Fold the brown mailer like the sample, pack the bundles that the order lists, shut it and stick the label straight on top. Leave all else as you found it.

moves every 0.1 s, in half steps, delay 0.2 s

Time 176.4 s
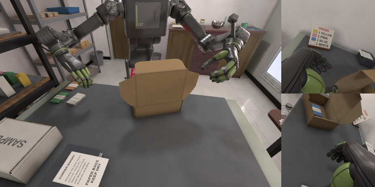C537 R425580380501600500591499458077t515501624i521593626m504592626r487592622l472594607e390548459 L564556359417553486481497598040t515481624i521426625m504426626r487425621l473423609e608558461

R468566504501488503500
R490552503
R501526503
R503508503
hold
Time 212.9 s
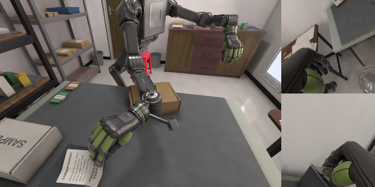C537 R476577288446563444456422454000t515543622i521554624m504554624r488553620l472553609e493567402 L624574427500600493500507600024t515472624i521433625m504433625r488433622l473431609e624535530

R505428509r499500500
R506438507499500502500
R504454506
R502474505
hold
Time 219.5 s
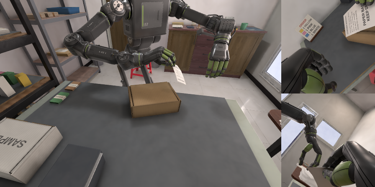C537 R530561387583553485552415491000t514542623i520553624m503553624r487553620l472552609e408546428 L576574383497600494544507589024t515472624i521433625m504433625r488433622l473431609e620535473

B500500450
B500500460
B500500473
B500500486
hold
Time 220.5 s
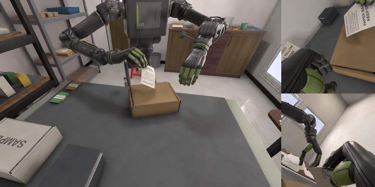C537 R505561384579553468550415481000t514542623i520553624m503553624r487553620l472552609e396546447 L549574372496600495562507578024t515472624i521433625m504433625r488433622l473431609e612535453

R521514485500502500500
R530524473500504500500
R535530467500506500500 L499498502
R526538474500506500500 L486500498
R510542485 L469504496500502500500
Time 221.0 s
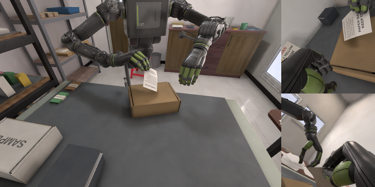C537 R510565380578553467549415480000t514542623i520553624m503553624r487553620l472552609e402552443 L549574372496600495562507578024t515472624i521433625m504433625r488433622l473431609e612535453

R492544499 L451506493500504500500
R482540508 L439508491500504500500
R481536510 L434510488500504500500
R485534509 L435510489500504500500
R492526510 L449506492499504502500
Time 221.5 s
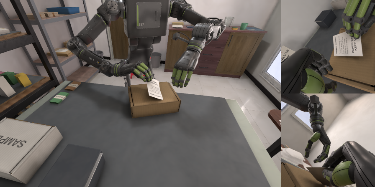C537 R510577377577553466549415479000t514542623i520553624m503553624r487553620l472552609e404558446 L537576370496600495564507577024t515472624i521433625m504433625r488433622l473431609e603536447

R495516507 L467504495
L486500498
R501500503
L501498503498500499500
hold
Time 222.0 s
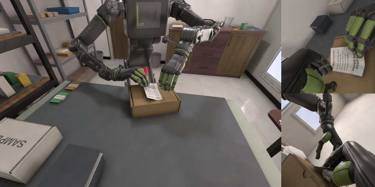C537 R508582379577553466549415479000t514542623i520553624m503553624r487553620l472552609e404559447 L527577368495600495565507575024t515472624i521433625m504433625r488433622l473431609e597537444

hold
hold
hold
L504496501
hold
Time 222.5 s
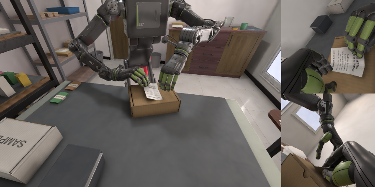C537 R508582379577553466549415478000t514542623i520553624m503553624r487553620l472552609e404559447 L527578368495600494565507575024t515472624i521433625m504433625r488433622l473431609e597537444

hold
L503498503
hold
hold
L481502499
L460506497
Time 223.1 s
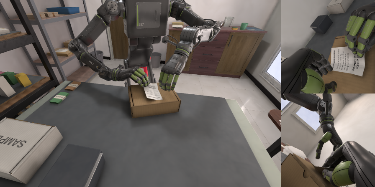C537 R508582379577553466549415478000t514542623i520553624m503553624r487553620l472552609e404559447 L528577368495600494565507575024t515472624i521433625m504433625r488433622l473431609e597537444

L440512493
L437518492
L457526495500500500500e462504487
L485530500
L501524503
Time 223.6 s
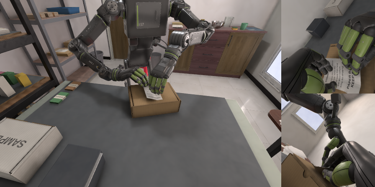C537 R507582379577553466549415478000t514542623i520553624m503553624r487553620l472552609e404559447 L515582366496600495565507575024t515472624i521433625m504433625r488433622l473431609e587538440

L505518504
L505518504
hold
Li500500501
L504518501t500501501
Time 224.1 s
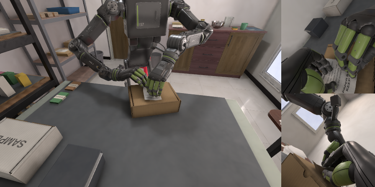C537 R507582379577553466549415478000t514541624i520553624m504552623r487553620l472552609e405559447 L514584366495600494565508575024t515472624i521434625m504433625r488433622l473431609e586539441

hold
Rt500511496i500491497m501497499
Rt500508497i500493497m501498499
R501492503t500503499i500498499m500499499
R501488503t500499500i500501500m499501500r500501500l500501500 Lt499500500i500498500
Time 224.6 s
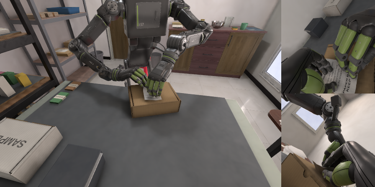C537 R507582379577553466549415478000t514541624i520552624m504552624r487553620l472552609e405559447 L514583365495600494565507575024t515473625i521435626m504433625r488433622l473431609e586539440

R501486503t500497500i500504500m499503500r500504500l500504500
R501486503t501496499i500506500m500506500r500506500l500506500
R501486503t502488500i500513501m500513501r500509500l500517500 Li499498500
R499486502t503488499m500512501r500510501
Rt503490499i501508501m500509501r500509501l500510500
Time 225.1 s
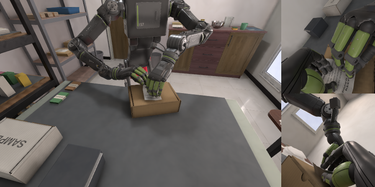C537 R508580379577553466549415479014t513531624i520560624m503559624r487559620l472560610e404558447 L514584365495600495565507575024t516472624i521434625m504433625r488433622l473431609e586539440

Rt503495499r500506501l500504500
Lt498501501i501501500
Rt502501500i500501500
Rt502502500
R491496501t502503500 Lt497502501i500501500
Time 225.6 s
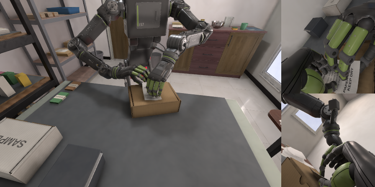C537 R508579379578553466548415479033t515520624i521568625m503568625r487568621l472571610e404558447 L514584365495600495565507575024t516472624i521433625m504433625r488433622l473431609e586539440

R483494500t502504500
R467492495t501504500 Lt497502500
R453490494t500504500
R442492494t499502500
R436490494
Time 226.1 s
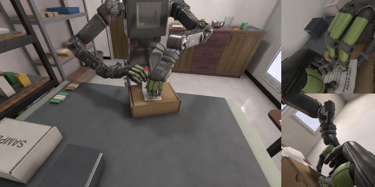C537 R502577378578553466548415479028t517525624i521568625m503568625r487568621l472571610e400555448 L514584366495600495565507575023t515472624i521434625m504433625r488433622l473431609e586539440

R438482494t499500500 Lt497503501
R443474497
R453472498
R463472500
R479482498
